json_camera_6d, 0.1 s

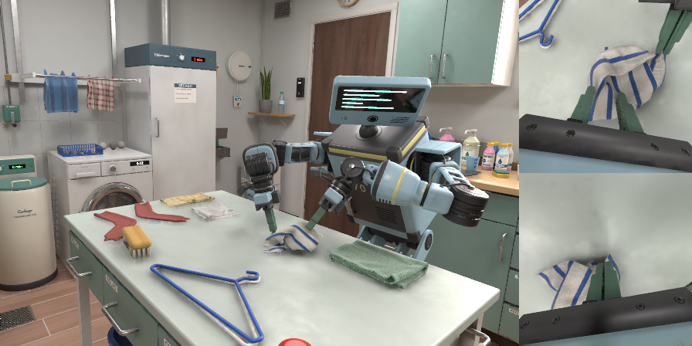R 43 174 1204, 23 97 12, 27 -18 95, 1. L 150 156 1102, -62 78 -6, 11 16 98, 35. Base. Camera 1300, 3 -98 -20
{"right": {"position": [0.043, 0.174, 1.204], "rotation": [-0.937, 0.183, 0.298, 0.267, -0.178, 0.947], "gripper": 0.001}, "left": {"position": [0.150, 0.156, 1.102], "rotation": [-0.774, -0.604, 0.189, 0.113, 0.162, 0.980], "gripper": 0.035}, "base": [0.000, 0.000, 0.000]}

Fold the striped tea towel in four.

{"right": {"position": [0.043, 0.174, 1.204], "rotation": [-0.937, 0.184, 0.298, 0.267, -0.178, 0.947], "gripper": 0.003}, "left": {"position": [0.150, 0.156, 1.102], "rotation": [-0.773, -0.605, 0.193, 0.117, 0.162, 0.980], "gripper": 0.035}, "base": [0.000, 0.000, 0.000]}
